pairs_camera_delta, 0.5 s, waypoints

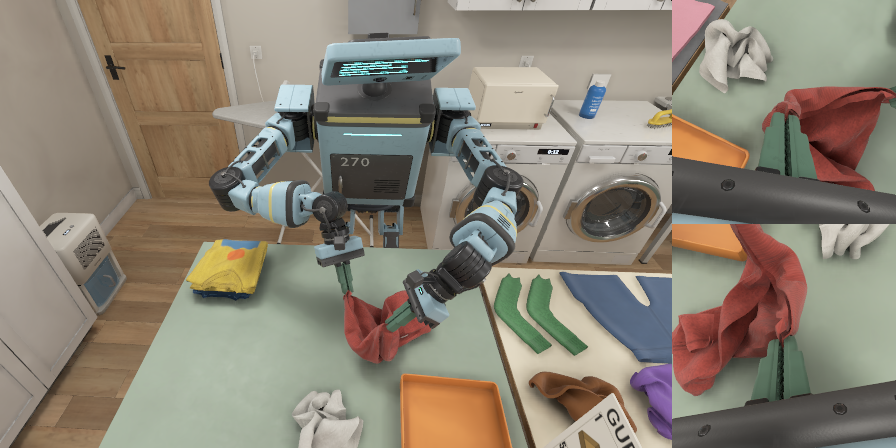R 28 160 949, 20 97 14, -93 23 -28, 3. L 124 218 828, -64 66 39, -15 -60 79, 2. Base. Camera 869, -1 -78 -62

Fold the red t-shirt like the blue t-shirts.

R: position x=-16 y=-38 z=-20 rotation rx=-5.1 ry=-12.6 rz=-9.2 grip=+1 | L: position x=+18 y=-42 z=+1 rotation rx=-3.2 ry=+6.4 rz=+5.5 grip=-2 | base forward=+0 left=+0 turn_left=+0.0
